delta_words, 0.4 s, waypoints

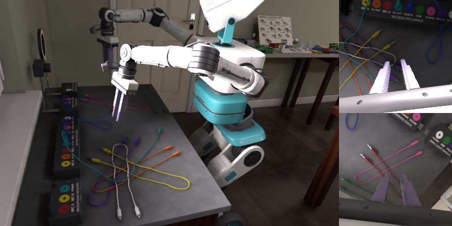R -283 448 1287, 0 100 0, -69 0 73, 30. L -162 512 887, -17 98 -11, -57 0 82, 30. Base. Camera 1370, 4 47 88, 100 -9 0

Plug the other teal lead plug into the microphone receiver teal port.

R up 1 tipnear 1 L right 79 down 11 away 52 tipaway 16 ccw 22 tipright 16 B500500500
